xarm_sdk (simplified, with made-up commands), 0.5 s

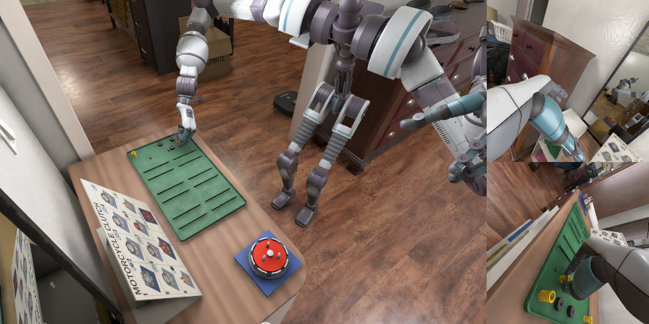R 591 -429 30, 53 -19 -83, 34 94 0, 2, tips 21 42 152, 24 75 155, 9 54 87. L 598 407 557, 67 -50 -54, -64 -76 -9, 119, tips 21 13 152, 30 -130 154, 6 -130 154. Base. Camera 1135 363 899, -54 -41 -73, -64 76 5
right.set_servo_cartesian([591.0, -429.4, 29.7, -180.0, 34.1, 159.9])
right.set_gripper_position(12)
right.move_thumb(21.2, 42.4, 152.5)
right.move_index(23.8, 74.8, 154.7)
right.move_middle(8.7, 54.2, 87.2)
left.set_servo_cartesian([597.9, 407.5, 557.4, -170.7, -56.6, -47.7])
left.set_gripper_position(850)
left.move_thumb(21.4, 13.5, 151.9)
left.move_index(29.9, -129.6, 153.6)
left.move_middle(5.8, -130.1, 154.5)
base.move(0.0, 0.0, 0.0)

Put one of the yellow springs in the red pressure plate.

right.set_servo_cartesian([591.4, -426.8, 42.2, -180.0, 34.1, 159.9])
right.set_gripper_position(0)
right.move_thumb(22.1, 50.0, 150.2)
right.move_index(24.7, 67.1, 152.4)
right.move_middle(8.9, 54.2, 80.8)
